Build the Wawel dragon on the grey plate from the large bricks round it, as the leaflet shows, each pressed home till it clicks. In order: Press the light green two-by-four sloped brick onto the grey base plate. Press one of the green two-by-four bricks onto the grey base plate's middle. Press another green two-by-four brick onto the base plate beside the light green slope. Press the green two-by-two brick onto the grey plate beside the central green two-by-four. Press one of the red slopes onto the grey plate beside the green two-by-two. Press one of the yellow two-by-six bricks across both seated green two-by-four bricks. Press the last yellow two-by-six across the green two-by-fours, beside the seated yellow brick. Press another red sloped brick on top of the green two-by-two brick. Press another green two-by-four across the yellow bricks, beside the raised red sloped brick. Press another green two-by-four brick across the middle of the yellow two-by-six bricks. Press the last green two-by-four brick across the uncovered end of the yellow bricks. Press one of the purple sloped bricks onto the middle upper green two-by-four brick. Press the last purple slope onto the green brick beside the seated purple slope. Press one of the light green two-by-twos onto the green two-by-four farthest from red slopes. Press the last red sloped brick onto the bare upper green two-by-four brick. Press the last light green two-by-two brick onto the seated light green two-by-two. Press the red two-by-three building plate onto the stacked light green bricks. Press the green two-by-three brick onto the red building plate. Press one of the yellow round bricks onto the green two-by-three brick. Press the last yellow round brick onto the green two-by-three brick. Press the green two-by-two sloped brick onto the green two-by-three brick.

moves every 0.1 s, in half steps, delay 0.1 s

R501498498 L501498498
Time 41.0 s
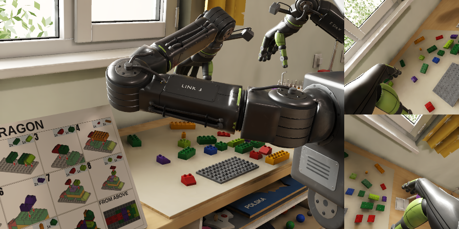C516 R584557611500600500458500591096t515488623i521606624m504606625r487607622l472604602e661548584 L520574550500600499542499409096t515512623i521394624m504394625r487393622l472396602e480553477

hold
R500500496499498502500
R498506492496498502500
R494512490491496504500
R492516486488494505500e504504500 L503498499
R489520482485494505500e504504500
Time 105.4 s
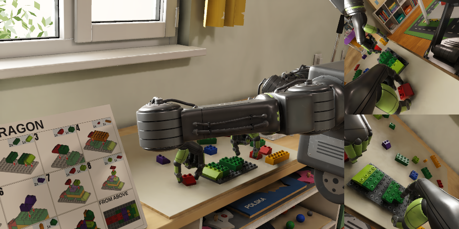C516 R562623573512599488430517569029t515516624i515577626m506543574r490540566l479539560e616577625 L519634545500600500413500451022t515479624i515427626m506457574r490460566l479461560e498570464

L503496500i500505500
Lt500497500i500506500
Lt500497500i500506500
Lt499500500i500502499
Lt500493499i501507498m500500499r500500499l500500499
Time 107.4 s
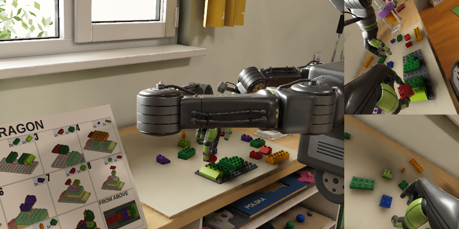C516 R545620610495599489447507585029t515516624i515577626m506543574r490540566l479539560e628574631 L535621559499600499464499407015t515475624i516434625m506455563r490458557l478459552e497563467

R460502595500518513500e503504500 L553488547500434500500
R455502604502520514500e495508497 L559488550501428502500
R453504611500522516500e488508495 L564490553503424500500
R452506613500522516500e479506491 L565492555503422500500
R452506610500522516500e470508486 L560496551502426499500
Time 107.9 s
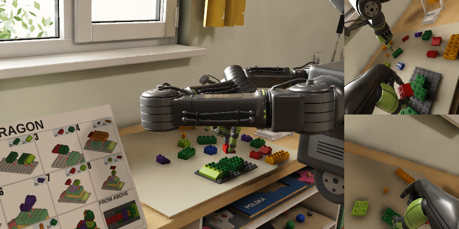C516 R533622638482598491463502593029t515516624i515577626m506543574r490540566l479539560e628575631 L551619572500600499526500403015t515474624i516433625m506455563r490458556l478458551e497570494

R454506606499520517500e460506484 L553502544500434500500
R457508595499518514500 L544508533500446500500e561506608
R463506579499516511500 L535512523501460502500e544488576
R470506557501512510500 L520516514501474502500e529484546
R479506537501508507500 L507520505500488500500
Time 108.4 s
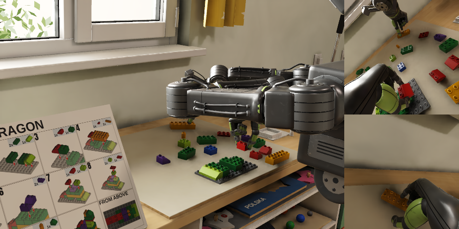C516 R521624664469595493479501598029t515516624i515577626m506543574r490540566l479539560e618576626 L563621582500600500569500428015t515474624i516433625m506455563r490458556l478458551e512572527

R486506520500506506500 L502516499
L500512497
hold
hold
R502498499
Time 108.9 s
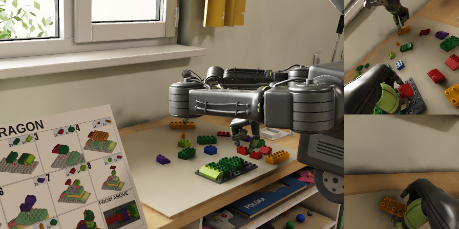C516 R519625668466594494483500598029t515516624i515577626m506543574r490540566l479539560e614577624 L563624582500600500571500430015t515474624i516433625m506455563r490458556l478458551e513573529

R502498499
hold
hold
hold
L499498496
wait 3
R499510498502500499500t500505500i500494500 L501504504
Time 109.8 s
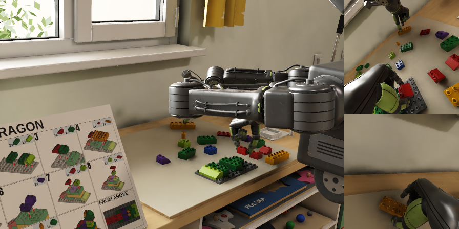C516 R519625668466594494483500598029t515516624i515577626m506543574r490540566l479539560e614577624 L563624582500600500571500430015t515474624i516433625m506455563r490458556l478458551e513573529

R494524500 L501510510
R495528497t500505500i500494500 L502518509498502501500
R497520497t500504500i500494500 L500520503
R502508499t500504500i500494500 L500520497500500500500
Rt500504500i500494500 L499516496
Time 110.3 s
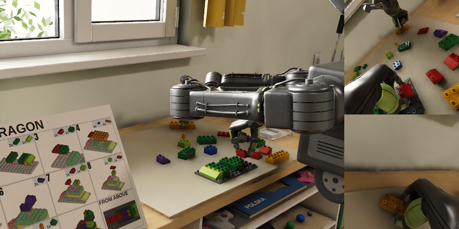C516 R518631668467594494483500598021t515521624i515571626m506543574r490540566l479539560e612579622 L563628584499600499571500429015t515474624i516433625m506455563r490458556l478458551e514575530

R500498497t500505500i500493500 L500512497
Rt500503499i500495499 L499510498
Rt501509498i502490497m500500498r500500498l500500498 L499508498
Rt502516496i503484495m500500497r500500497l500500497 L499506498
Rt502518495i503483494m500500497 L502506499
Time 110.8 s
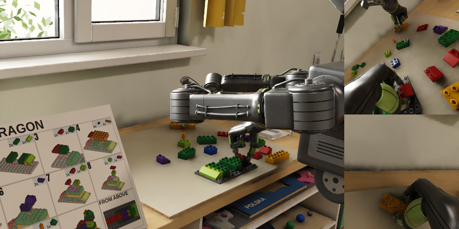C516 R518631668466594494483500598016t515523624i515566626m506543574r490540566l479539559e611579622 L563631583500600499571500430015t516474624i516434625m506455563r490458556l478458551e514577529

Rt501519495m500500497r500500497l501500497 L502506499
Ri502483494m500500497r500500497
R502498499i502483495m500500497l501501498 L500504497
Rt502518496m500500497r500500497l500500498
hold
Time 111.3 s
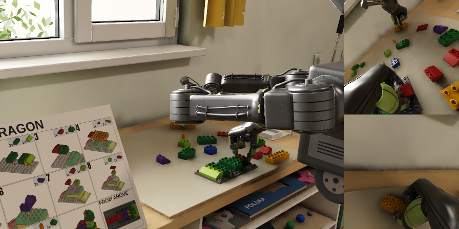C516 R518631668466594494483500598015t515524624i516565625m506543569r491540561l479539555e611580622 L563632583500600499571500430015t515474624i515434625m506455563r490458556l478458551e514577529

Rm500500497r500501497l500500498
hold
Rm500500497l500501498 Lt501487497i501512497
Rm500501498r499501499 L500502497t500496499i500504499
L500500497t500501500i500499500
L500490497t500503500i500497500
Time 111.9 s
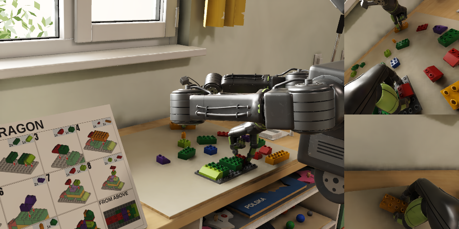C516 R518631668466594494483500598015t515525624i516566626m506544564r490541557l479540552e611580622 L563632583500600499571500430015t515475624i515433625m506455563r490458556l478458551e514577529

Rm500501499r500501499l500501499 L500478497499500498500t500505500i500495500e496480501
L503466497496500495500t500509500i500491500m500501505r500500503l500502504e496478501
L508464493491500489500t500506500m500502507r500501504l500501503e496484498
L521470479486500483500m500502507r500502507l501502506e495490497
L532480470484500482500i500499500m500500506r500500504l501500503e498488501
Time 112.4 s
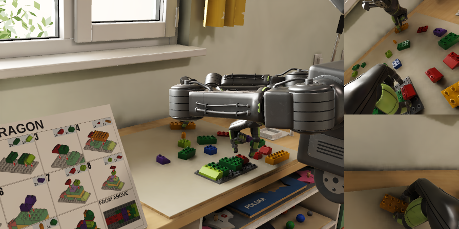C516 R518631668466594494483500598016t515525624i516566626m506545563r490542556l478541551e612579622 L563626583504600496571494430028t515483624i515424625m506457567r490458559l478460553e513574529

L526498475490500488500m500499504r500500504l500500503e500486503
L512512490m500499503l500500502e498490501
L503522497r500500502e500502500
L499526498
L500528497r500501501l501500501
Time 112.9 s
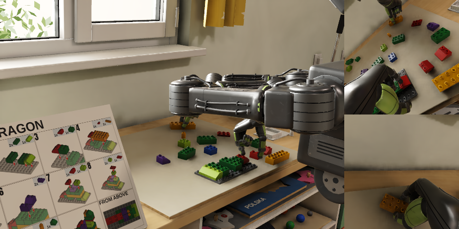C516 R518631668466594494483500598016t515525624i516566626m506545563r490542556l478541551e612580622 L568627578512599488570483431029t515484624i515423625m506457574r490459564l478460558e513572529

L502530496
L502528493i500496501r500501501
L503526492i501494502l500501501
L505514490i501492502
L506500489i501491503
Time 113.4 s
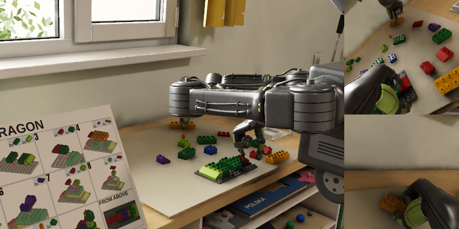C516 R518631668466594494483500598016t515525624i516566626m506545563r490542556l478541551e611580621 L567628579511599491571486431026t515484624i515428624m507457574r490460566l478461559e513572529

L506486492i500491502
L503476495
L502480496i500499500
L500490497i500503499
Rt503518495r500501499l500501500 L502496499i500504499
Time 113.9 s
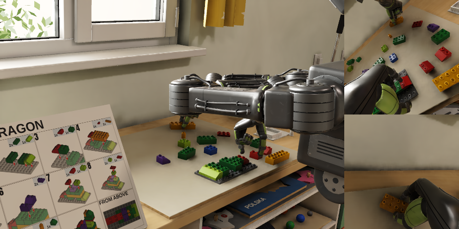C516 R518631668466594494483500598016t515525624i516566626m506545563r490542556l478541551e612580622 L568625578512599488570483431031t515484624i515418626m507456574r490460566l478461560e513571529

hold
R500496497 L500496497500502500500t500507501i500494500
R502484496 L494488490500508500500t500519500i500481500
R504472489 L483482480502516499500t501523500i500476499
R508466469500496500500 L471480467504528499500t500518499i500483499e458478441
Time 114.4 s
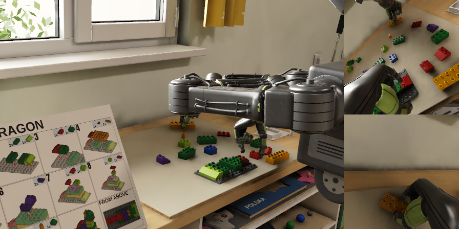C516 R518631668466594494483500598015t516525624i516566626m506545563r490543556l478542551e612579622 L568623577512598488568483429040t515491625i515414626m507456574r490460566l478461560e512570528

R516466444500490500500 L460480453504540499500t500513498i500490498
R522468418500484500500 L446482441506554498500
R526472398500482500500e551494525 L439484432509562498500
R529476386500480500500 L435484427509566498500t500501500
R530478382499478498500 L435486427507568499500
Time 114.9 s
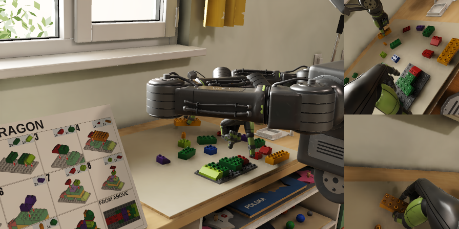C516 R522623652467594491473499596015t516525624i516566626m506545563r490543556l478542551e622578628 L556619565509599488534486407071t515512623i515395624m507456574r490460566l478461560e498566501

R532484383499478498500 L436488428508566501500
R531486389497478500500e519500507 L439490432510562502500
R531488392497478500500e511500504 L444492435510558502500
R530490390499478498500e504498502 L445494439508558503500
R530492387499478498500 L449496444508554503500
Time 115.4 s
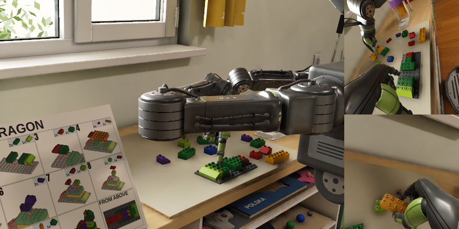C516 R530619621469594485455499589015t516525624i516566626m506545563r490543556l478542551e630578631 L539616546504600493478494403071t515512623i515395624m507456574r490460566l478461560e499563458

R530492385499478498500t500517495 L457500450508546503500
R532494380500478500500 L469504464507536502500
R532494380498478501500e474506488 L479506476504524502500
R531496389497480500500e468500488 L490504485501514502500
R527498403499482498500
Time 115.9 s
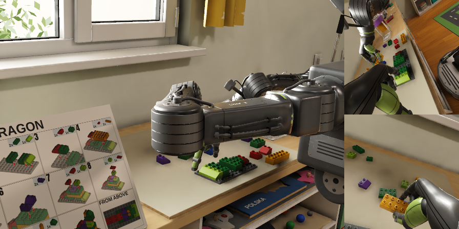C516 R538617590473594480438499579015t515525624i516566626m506545563r490543556l478542551e626580629 L528617535500600500444500417071t515512623i515395624m507456574r490460566l478461560e505563443

R523502422500484500500
R519506442500488500500
R513510465
R505516485499496498500
R503516497
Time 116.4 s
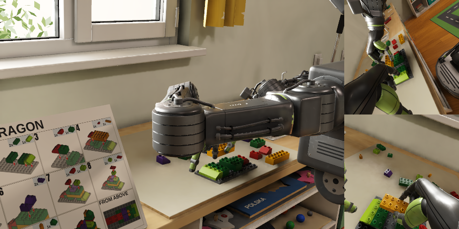C516 R543619571476594477429499571015t515525624i516566626m506545563r490543556l478542551e619582625 L528617534500600500442500419071t515512623i515395624m507456574r490460566l478461560e505563443

R501510502
R501504502
hold
R503498500
hold
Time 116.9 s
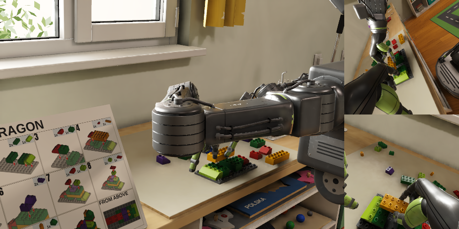C516 R543621571477594476429500570015t515525624i516566626m506545563r490543556l478542551e620584625 L528617534500600500442500419071t515512623i515395624m507456574r490460566l478461560e505563443

Rt502517495
hold
hold
L504500502
hold
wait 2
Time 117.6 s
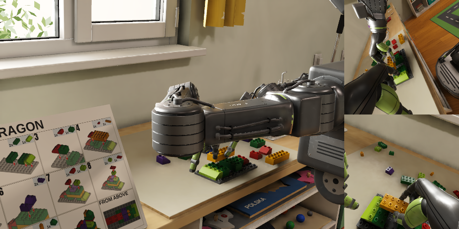C516 R543621571477594476429500570015t515525624i516566626m506545563r490543556l478542551e620584625 L528617535500600500442500418071t515512623i515395624m507456574r490460566l478461560e505564443

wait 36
R503498500501500502500
R503500500503502503500t503517496i502482494
R502502499503502503500
R500506497
R502510499
R503510500
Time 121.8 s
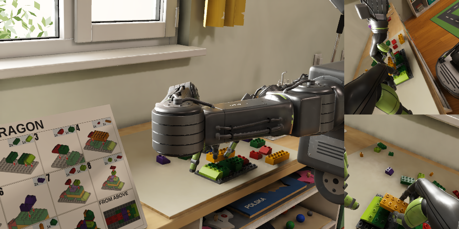C516 R543622570475594477429498571016t517525624i515565625m506545563r490543556l478542551e620584625 L528617535500600500442500418071t515512623i515395624m507456574r490460566l478461560e505564443

R503508500
R503506500t500518496
R503504500
R503504500
R503506500
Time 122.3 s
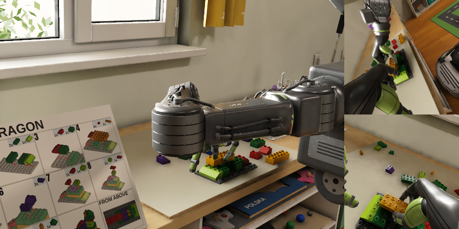C516 R543625570475594477429498571016t517524624i515565625m506545563r490543556l478542551e620586625 L528617535500600500442500418071t515512623i515395624m507456574r490460566l478461560e505564443

hold
R503504500502500499500 L501498502
hold
hold
Rt499517496
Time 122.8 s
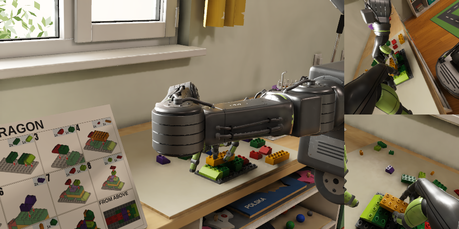C516 R543625570475594478429498571016t517525624i515565625m506545563r490543556l478542551e620586624 L528617535500600500442500418071t515512623i515395624m507456574r490460566l478461560e505564443

hold
hold
hold
hold
hold
Rt498518495
hold
hold
hold
hold
hold
hold
hold
hold
hold
hold
Rt497517496
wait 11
Rt496518495
hold
hold
hold
hold
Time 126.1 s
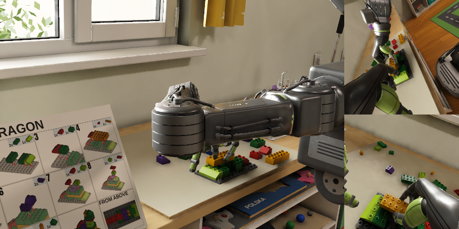C516 R543625570475594478429498571016t515525624i515565625m506545563r490543556l478542551e620586624 L528617535500600500442500418071t515512623i515395624m507456574r490460566l478461560e505564443

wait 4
R503498500
R503492500
R503490503500494500500e505488506
R503492503501488502500t502517496e511484509
R503500503501490502500
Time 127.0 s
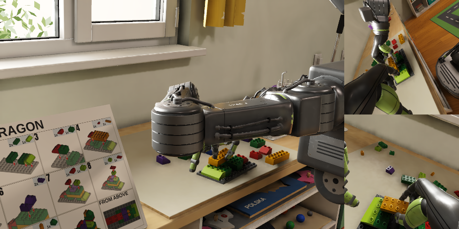C516 R543623571476594477427498569015t510525624i515565625m506545563r490543556l478542551e620585625 L528617535500600500442500419071t515512623i515395624m507456574r490460566l478461560e505563443

R502504499t505517496
R502506499
R502506499
R503508500
R503510500
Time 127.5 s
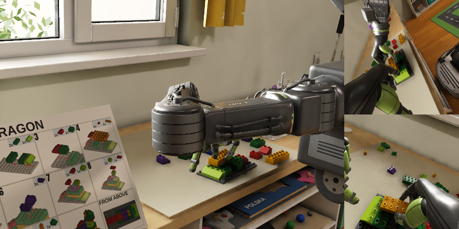C516 R543624571476594477425497566015t512525624i515565625m506545563r490543556l478542551e622584626 L528617535500600500442500419071t515512623i515395624m507456574r490460566l478461560e505563443

R503508500499500498500
hold
R503506500
Rt504517496
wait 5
Rt505517496
hold
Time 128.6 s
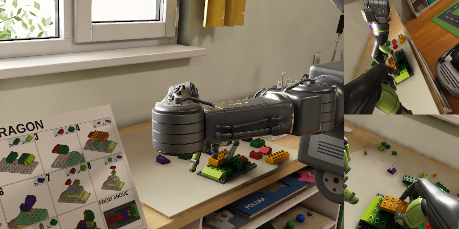C516 R543625571476594476425498566015t512525624i515566625m506545563r490543556l478542551e622584626 L528617535500600500442500418071t515512623i515395624m507456574r490460566l478461560e505563443

hold
hold
hold
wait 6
Rt505518495i503483495
hold
